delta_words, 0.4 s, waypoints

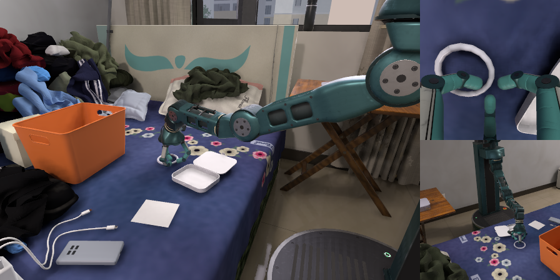R -142 478 859, 0 100 0, 59 0 -80, 27, tips 0 -22 136, 19 11 137, -19 11 137. Camera 903, 0 40 92, 100 -1 0

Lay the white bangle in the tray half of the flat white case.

R down 14 tipaway 0 open 1t500500501i500499500m500499500
